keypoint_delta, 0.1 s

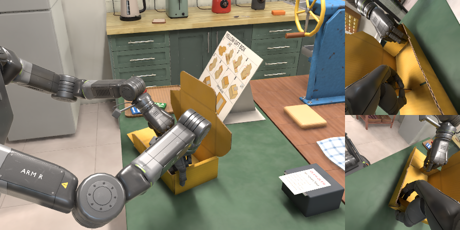R 1 643 756, 8 98 -19, -39 21 90, 34, tips 16 25 124, 24 74 125, 7 74 125, -10 40 67, -22 39 60. L -46 653 970, 22 96 19, -69 1 73, 0, tips 14 -38 107, 19 -52 107, 7 -45 62, -10 -43 55, -22 -42 50. Base. Camera 688, -1 49 87, 100 3 0

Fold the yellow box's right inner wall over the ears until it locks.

R501491498501500498497501506t501498500i500500500m500500500r500500499l500500500 L500501500496501504503501498t509475481i506520484m500500501r500501500l500500501 B500500500
